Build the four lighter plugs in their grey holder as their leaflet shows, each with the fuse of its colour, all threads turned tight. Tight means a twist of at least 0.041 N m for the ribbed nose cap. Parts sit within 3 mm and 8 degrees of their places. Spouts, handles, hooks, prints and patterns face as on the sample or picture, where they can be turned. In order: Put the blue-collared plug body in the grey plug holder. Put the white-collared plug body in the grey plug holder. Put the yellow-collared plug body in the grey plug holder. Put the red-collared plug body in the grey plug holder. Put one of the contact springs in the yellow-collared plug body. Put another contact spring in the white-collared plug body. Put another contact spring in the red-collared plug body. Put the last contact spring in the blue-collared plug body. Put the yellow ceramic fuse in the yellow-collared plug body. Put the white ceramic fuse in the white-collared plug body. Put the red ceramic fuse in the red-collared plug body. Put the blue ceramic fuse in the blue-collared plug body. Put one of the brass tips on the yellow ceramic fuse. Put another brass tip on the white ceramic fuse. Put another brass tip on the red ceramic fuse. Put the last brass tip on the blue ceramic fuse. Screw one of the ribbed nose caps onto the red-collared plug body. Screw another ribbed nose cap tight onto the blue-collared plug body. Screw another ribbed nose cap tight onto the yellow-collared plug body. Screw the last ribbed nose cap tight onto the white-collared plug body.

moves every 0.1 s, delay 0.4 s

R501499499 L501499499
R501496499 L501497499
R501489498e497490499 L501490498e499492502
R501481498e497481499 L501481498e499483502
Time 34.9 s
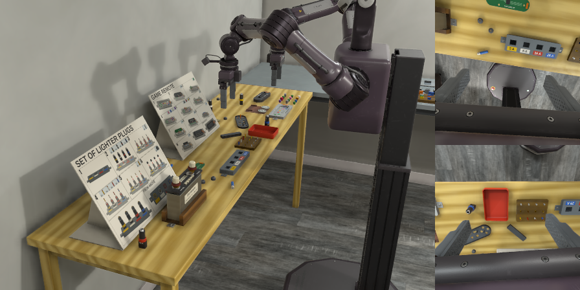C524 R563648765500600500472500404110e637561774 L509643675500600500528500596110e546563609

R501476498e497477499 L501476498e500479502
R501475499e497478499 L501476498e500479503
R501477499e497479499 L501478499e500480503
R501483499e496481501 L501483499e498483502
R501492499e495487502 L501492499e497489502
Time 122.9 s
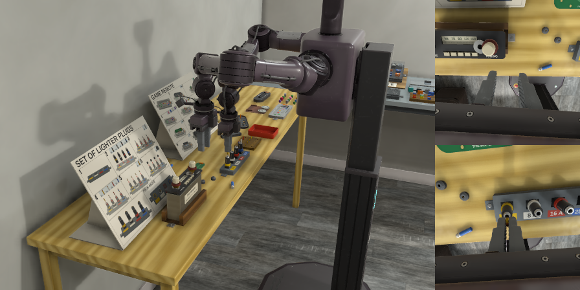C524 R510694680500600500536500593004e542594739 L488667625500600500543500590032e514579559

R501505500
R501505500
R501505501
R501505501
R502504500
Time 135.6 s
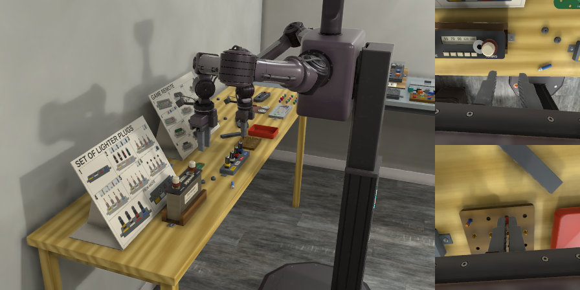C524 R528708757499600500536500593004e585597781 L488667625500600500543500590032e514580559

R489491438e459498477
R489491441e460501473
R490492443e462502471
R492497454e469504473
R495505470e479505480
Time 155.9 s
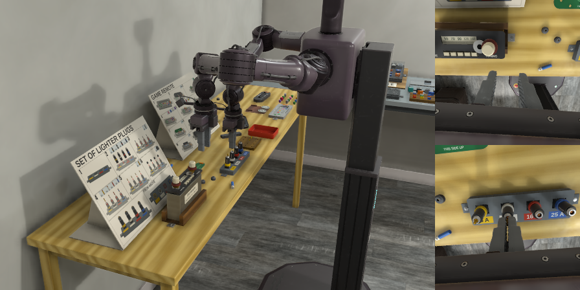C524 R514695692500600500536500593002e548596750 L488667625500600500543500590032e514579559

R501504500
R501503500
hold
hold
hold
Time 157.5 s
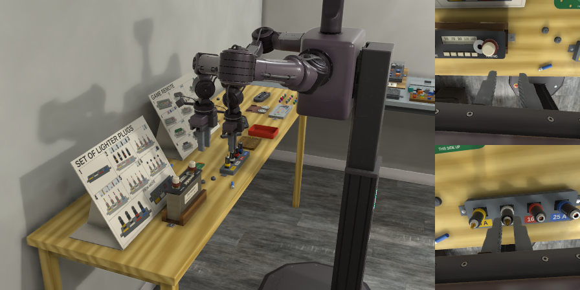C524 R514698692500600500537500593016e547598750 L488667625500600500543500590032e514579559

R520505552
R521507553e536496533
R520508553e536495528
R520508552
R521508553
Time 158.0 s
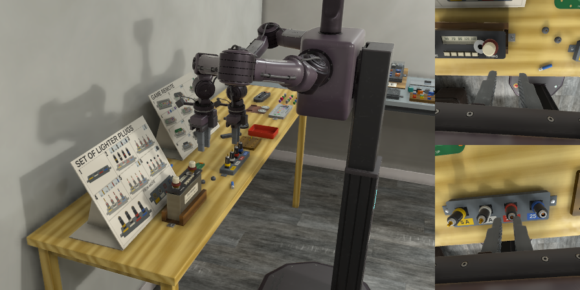C524 R519695706500600500537500593016e556595761 L488667625500600500543500590032e514579559

R520510553
R520514551
R516519540
R509525524e512515503
R504524511
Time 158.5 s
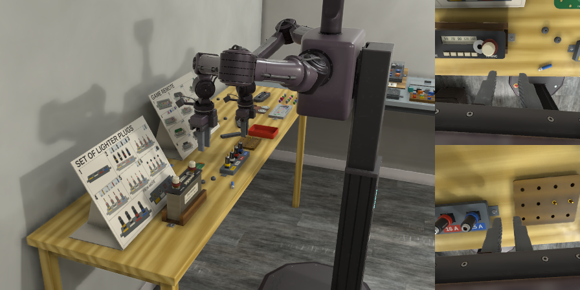C524 R529699735500600500536500593016e577593778 L488667625500600500543500590032e514579559

R502517503
R500509499
hold
hold
R501499500500500501500
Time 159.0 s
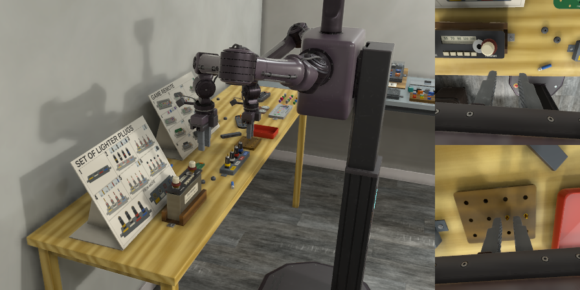C524 R535711754500600500537500593016e589599783 L488667625500600500543500590032e514579559

hold
hold
R501499499500500500484
hold
R501499500
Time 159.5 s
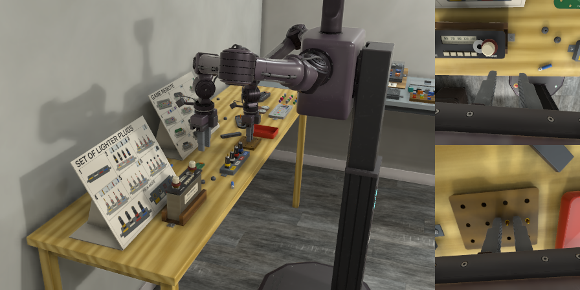C524 R535713754500600500536500593016e589600782 L488667625500600500543500590032e514579559

hold
hold
hold
R501494500
R501483499
R498473490
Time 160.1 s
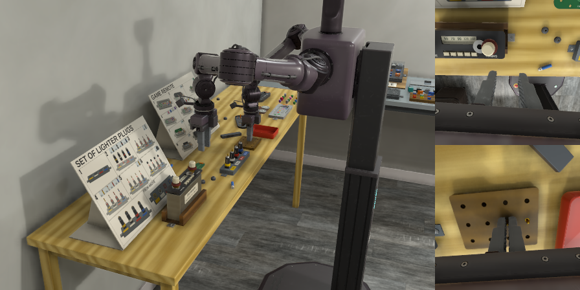C524 R535713754500600500536500593003e589600782 L488667625500600500543500590032e514579559

R492467475500499500500
R487470460
R483479448500500499500e460494485 Le498500503
R481487442e452497478
R480489442e452500473
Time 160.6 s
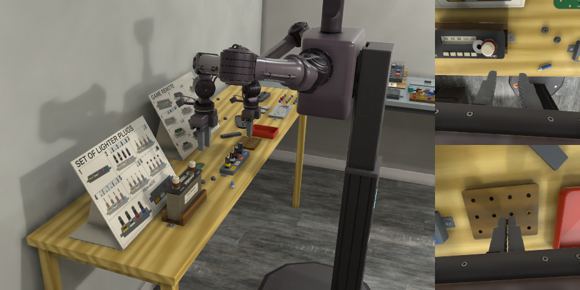C524 R534705751499600500536500593002e590598783 L488667625500600500543500590032e514579559

R481490443e456502472
R483491446e459503470
R487496456e467503472
R492504472
R496507487
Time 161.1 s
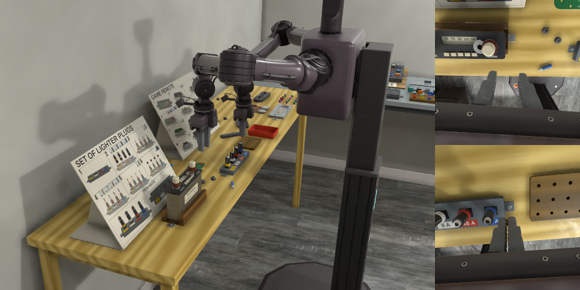C524 R524695721500600500536500593002e570595774 L488668625500600500543500590032e514579559

R499504497
hold
hold
hold
R501500500
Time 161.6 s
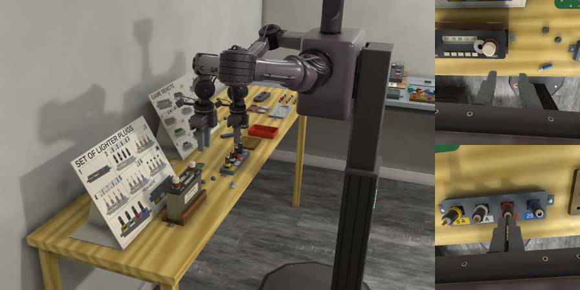C524 R519695704500600500536500593002e555597761 L488667625500600500543500590032e514579559

R501502500
R501504501
R501504501
R502504501
R502504501
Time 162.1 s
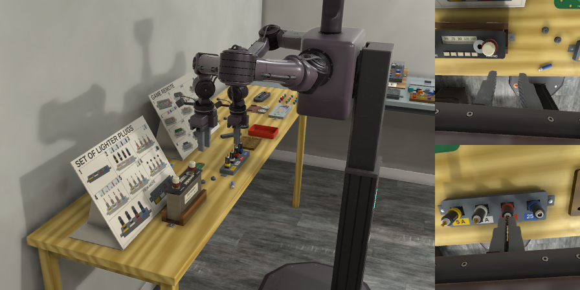C524 R519696704500600500536500593002e555597761 L488667625500600500543500590032e514579559

hold
R501500500
hold
hold
hold
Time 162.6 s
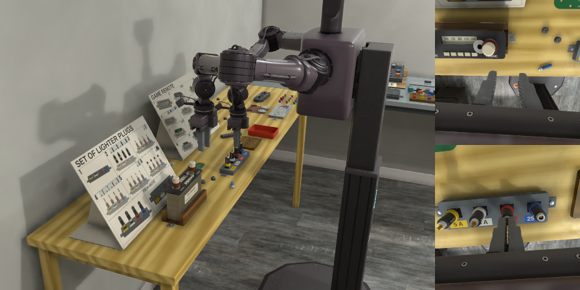C524 R519698704500600500536500593002e555599761 L488667625500600500543500590032e514579559

R501500501500500501514
hold
R502499500500500500500
R501499500
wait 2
R503495503
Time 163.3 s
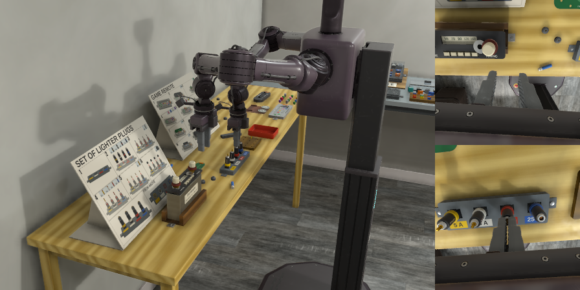C524 R519699704500600500536500593010e555599761 L488667625500600500543500590032e514579559

R504487507
R508487519
R515496538
R520504552
R521507557
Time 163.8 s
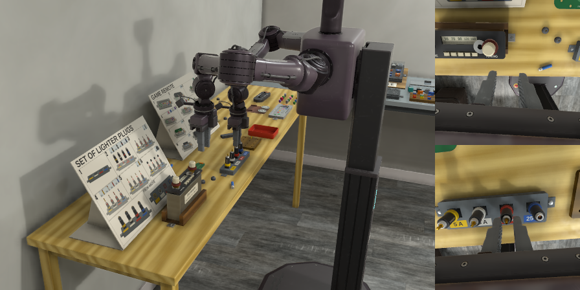C524 R519697705500600500536500593016e556598761 L488667625500600500543500590032e514579559

R522509558e541497524
R522510558e542498521
R521511557e541501517
R521512557e539501513
R517517547
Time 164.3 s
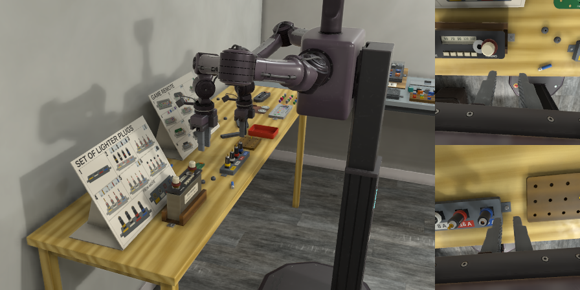C524 R527697729500600500536500593016e572596775 L488667625500600500543500590032e514579559

R512526531
R507527515
R502519505
R501510500
hold
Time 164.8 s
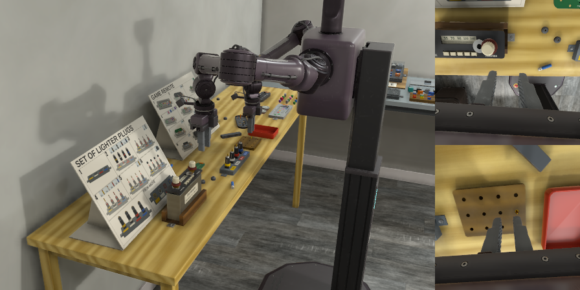C524 R537706759500600500536501593016e594596784 L488667625500600500543500590032e514579559

R501500499
hold
hold
hold
hold
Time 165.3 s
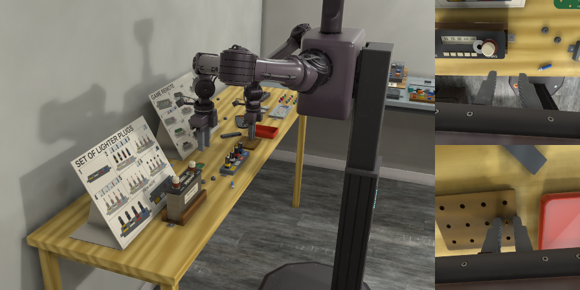C524 R538713761500600500536500593016e594600784 L488667625500600500543500590032e514579559

R500499498
hold
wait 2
R501499500500500500484
hold
hold
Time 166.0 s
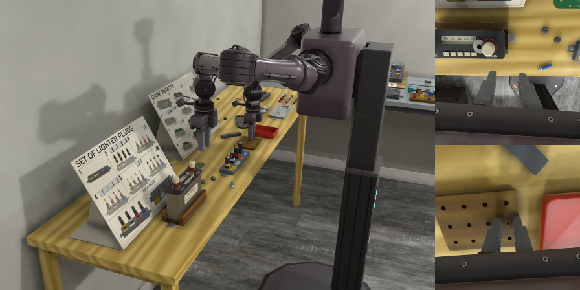C524 R538713761500600500536500593016e593600784 L488667625500600500543500590032e514579559

hold
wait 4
R501494499
R501485499
R498475492
R494467480
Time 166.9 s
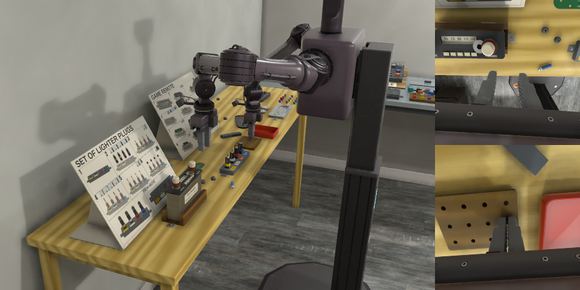C524 R538713761500600500536500593002e593600784 L488667625500600500543500590032e514579559

R489469466e481488495 Le498500503
R485478454e467491491
R483486447e460497487
R482489445e456500482
R483490447e457501479
